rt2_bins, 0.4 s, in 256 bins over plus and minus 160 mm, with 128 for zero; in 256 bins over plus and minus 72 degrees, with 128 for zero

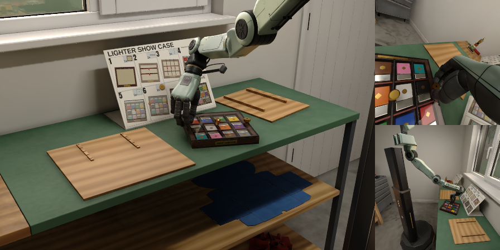R 441 -401 51, 0 0 -100, 42 91 0, 19, tips 19 37 148, 30 76 149, 8 75 150, -13 48 79. Base. Camera 339 965 629, 7 -91 -40, -100 -8 1

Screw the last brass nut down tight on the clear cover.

0 127 128 128 128 128 96 254 130 147 122 127 119 126 128 119 124 128 128 125 128 128 128
